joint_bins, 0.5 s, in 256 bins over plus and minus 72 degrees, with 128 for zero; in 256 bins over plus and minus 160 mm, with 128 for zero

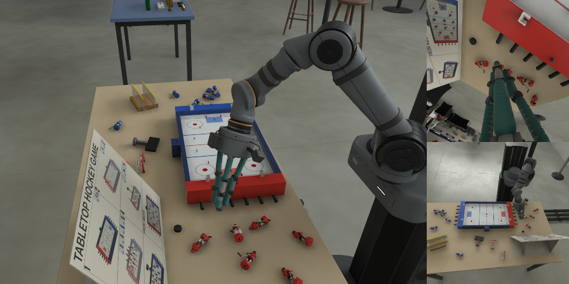R joints -49 83 36 103 25 51 -54, 563 6 78, 30 32 -90, -31 -86 -41, 21. Torso joints 705. Base. Camera 723 698 739, -17 -82 -55, -98 19 1

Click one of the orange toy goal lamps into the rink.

116 124 113 140 86 100 180 32 128 128 128 128
